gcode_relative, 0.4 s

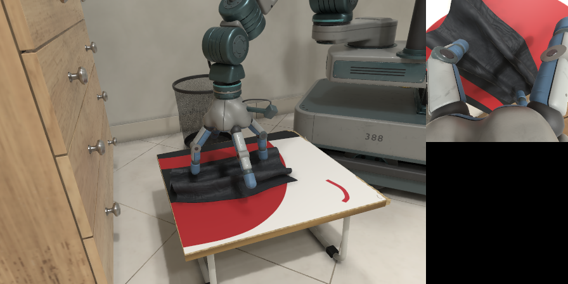R 291 597 254, 0 0 -100, 71 71 0, 148, tips 0 -84 157, 124 0 138, 0 84 157, -124 0 138. Camera 13 1151 609, 45 -78 -44, -88 -47 -6

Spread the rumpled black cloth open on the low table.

G91 G1 X1.0 Y-1.6 Z-28.4 A0.0 B0.0 C0.0 S148.1
